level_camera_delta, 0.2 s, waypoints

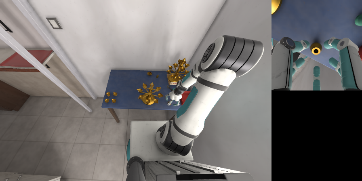R 340 778 393, 0 100 0, 92 0 -39, 64, tips 0 -40 147, 38 -13 147, 23 32 147, -23 32 147, -38 -12 147. Base. Camera 846, 0 84 55, 100 0 0

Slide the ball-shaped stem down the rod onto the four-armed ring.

R499518500500499500489t500506500i496502500m497496500r502497500l504501500 B500499500
